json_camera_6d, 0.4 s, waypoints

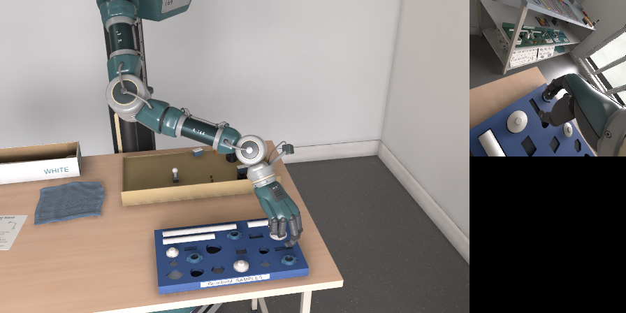R 117 188 1267, 1 87 50, 61 39 -69, 33, tips 14 23 125, 24 71 126, 6 71 125, -10 40 66, -21 39 60. Base. Camera 1600, 0 -87 -49
{"arm": {"position": [0.117, 0.188, 1.267], "rotation": [0.792, -0.312, 0.525, 0.611, 0.388, -0.691], "gripper": 0.033, "thumb": [0.014, 0.023, 0.125], "index": [0.024, 0.071, 0.126], "middle": [0.006, 0.071, 0.125], "ring": [-0.010, 0.040, 0.066], "little": [-0.021, 0.039, 0.060]}, "base": [0.000, 0.000, 0.000]}

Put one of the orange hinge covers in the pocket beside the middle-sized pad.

{"arm": {"position": [0.071, 0.119, 1.386], "rotation": [0.643, -0.390, 0.660, 0.766, 0.321, -0.557], "gripper": 0.033, "thumb": [0.014, 0.023, 0.125], "index": [0.023, 0.071, 0.126], "middle": [0.006, 0.070, 0.125], "ring": [-0.010, 0.040, 0.065], "little": [-0.021, 0.039, 0.060]}, "base": [0.000, 0.000, 0.000]}
